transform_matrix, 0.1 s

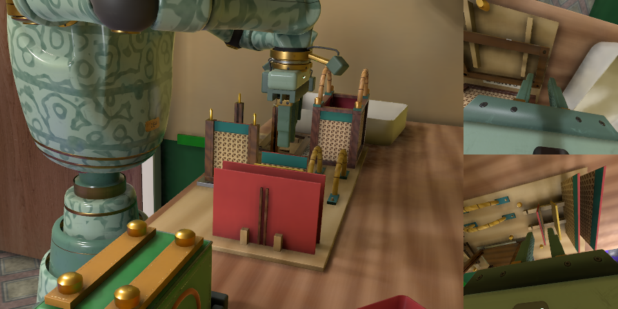R 510 -141 159, 1 0 -100, 6 -100 0, 28. L 383 372 70, -1 0 -100, -5 100 0, 30. Base. Camera 753 -988 406, -36 88 -31, 92 39 3
right matrix: 0.998 0.059 0.010 0.510 0.059 -0.998 0.003 -0.141 0.010 -0.003 -1.000 0.159; gripper: 0.028
left matrix: -0.999 -0.048 -0.005 0.383 -0.048 0.999 -0.002 0.372 0.005 -0.002 -1.000 0.070; gripper: 0.030
base: 0.000 0.000 0.000

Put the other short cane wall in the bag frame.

right matrix: 0.998 0.060 0.008 0.509 0.060 -0.998 0.004 -0.142 0.008 -0.003 -1.000 0.150
